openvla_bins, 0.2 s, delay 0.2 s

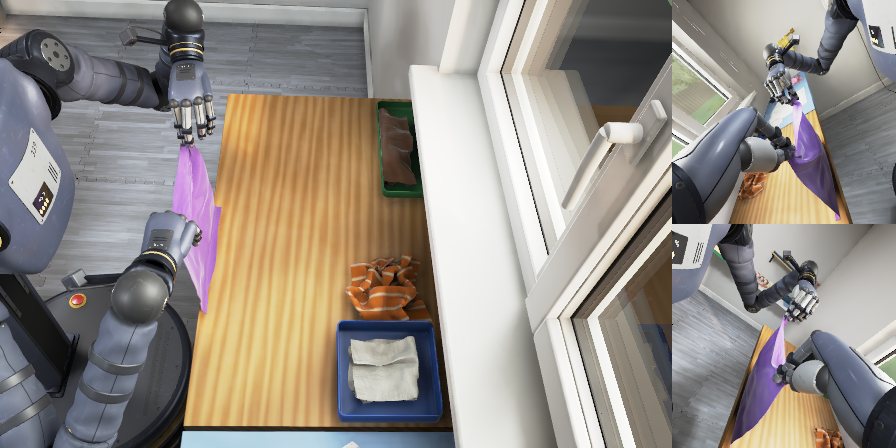R -278 33 1032, -3 20 98, 5 -98 20, 0, tips 10 53 122, 20 42 122, 0 57 127, -11 43 119, -27 49 110. L -279 -162 1141, 1 86 51, -16 -50 85, 0, tips 13 -46 123, 22 -51 126, 9 -54 128, -11 -43 120, -28 -49 109. Base. Camera 1846, 5 -59 -80

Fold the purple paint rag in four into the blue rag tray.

127 135 138 132 126 128 0 128 128 128 128 128 128 128 128 128 128 128 128 128 128 128 127 135 137 125 129 126 0 128 128 128 128 128 128 128 128 128 128 128 128 128 128 128 128 128 128
